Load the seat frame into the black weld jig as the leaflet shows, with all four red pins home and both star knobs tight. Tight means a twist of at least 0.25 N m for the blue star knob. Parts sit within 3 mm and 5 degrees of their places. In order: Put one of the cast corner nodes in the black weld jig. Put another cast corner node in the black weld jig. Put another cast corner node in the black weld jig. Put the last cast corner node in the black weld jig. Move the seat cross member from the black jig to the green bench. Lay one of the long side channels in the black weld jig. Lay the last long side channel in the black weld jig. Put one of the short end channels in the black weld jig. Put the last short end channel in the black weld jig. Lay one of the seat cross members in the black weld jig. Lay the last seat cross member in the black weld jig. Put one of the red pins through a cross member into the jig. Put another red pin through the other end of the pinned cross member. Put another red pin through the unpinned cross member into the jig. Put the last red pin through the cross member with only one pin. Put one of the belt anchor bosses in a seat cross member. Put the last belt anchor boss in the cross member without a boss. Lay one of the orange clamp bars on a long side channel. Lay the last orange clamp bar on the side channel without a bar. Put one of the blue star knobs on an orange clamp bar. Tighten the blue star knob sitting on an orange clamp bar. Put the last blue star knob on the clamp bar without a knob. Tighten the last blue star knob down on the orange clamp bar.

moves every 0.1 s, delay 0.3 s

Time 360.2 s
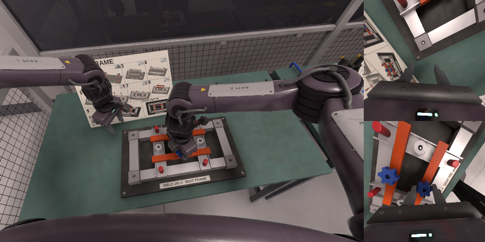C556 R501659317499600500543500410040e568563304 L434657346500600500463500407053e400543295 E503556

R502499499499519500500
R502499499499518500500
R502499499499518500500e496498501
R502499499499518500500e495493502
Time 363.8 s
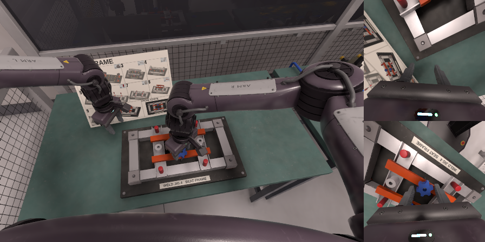C556 R501655317499600500432500427053e569560304 L434655342500600500467500406061e398543293 E503556

R523486494e519481498 L503478461500484500500e476503475
R534488492e529487493 L502477459500483501500e476505473
R543489490e538490489 L502478459500483501500e481501475
R548490489 L503479463500485500500e485499477
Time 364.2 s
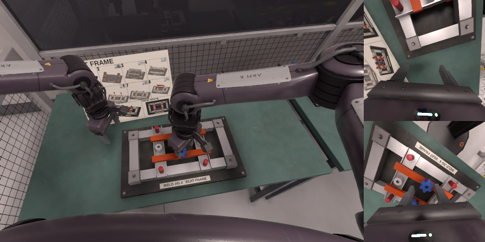C556 R508648316499600500432500427074e574552304 L435646328501600500488500401080e388543284 E503556

R550490489 L502482467499487500500e487499480
R551490488 L501486474499489500500e492497486
R551491488 L501490481500492501500e497496493
R550492488 L501494488500495501500e499498497
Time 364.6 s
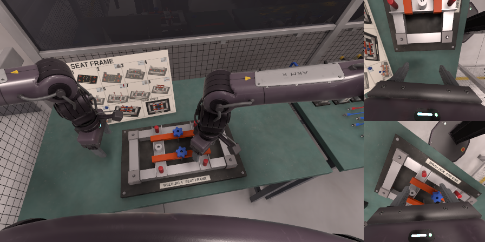C556 R526644312499600500432500427080e593547297 L435639314500600500508500400080e380544272 E503556

R551491489
R550491489
R550492488 L500499499
R547493489
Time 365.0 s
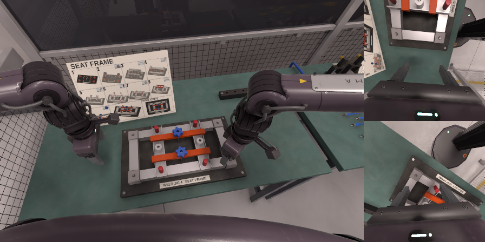C556 R551639307499600501432500427080e612545282 L435636309500600500517501401080e378543269 E503556

R541494490 L500499499
R532495492
R522497494
R513498497
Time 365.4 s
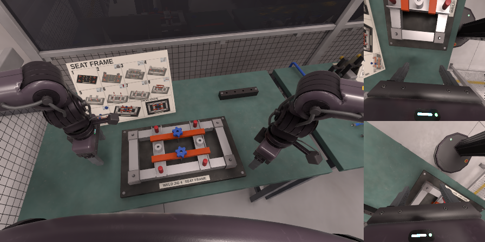C556 R568637303499600500432499427080e625546262 L435636309499600500517500401080e378543270 E503556

hold
R501499499
Re498497503
hold
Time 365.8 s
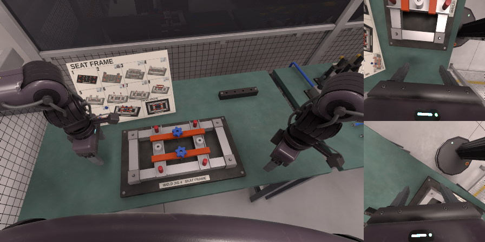C556 R574636302499600500432499427080e628547256 L435636310499600500517500401080e378543270 E503556

hold
hold
hold
hold
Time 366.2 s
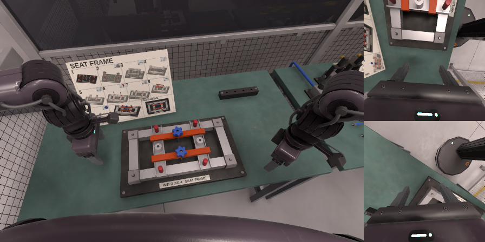C556 R575635302499600500432500427080e628546256 L435635309499600500517500401080e378543270 E503556

R499500499 L499500499
hold
hold
hold
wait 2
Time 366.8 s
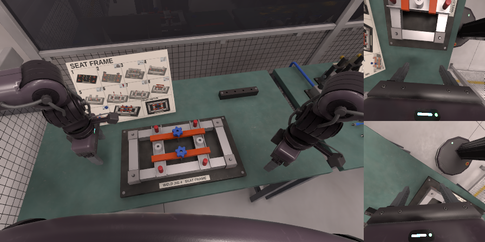C556 R574636302499600500432500427080e628546256 L435635309499600500517500401080e378543269 E503556

hold
hold
hold
hold
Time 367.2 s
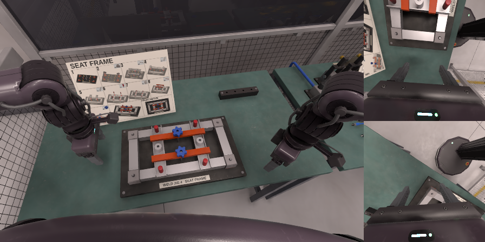C556 R574636302499600500432500427080e628546256 L435635309499600500517500401080e378543269 E503556

hold
hold
hold
hold
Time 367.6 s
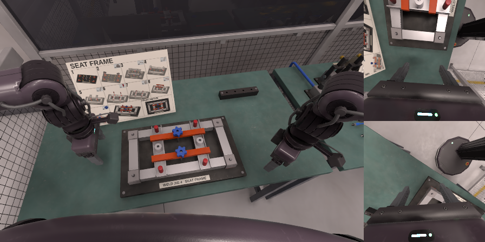C556 R574636302499600500432500427080e628546256 L435635309499600500517500401080e378543269 E503556

done
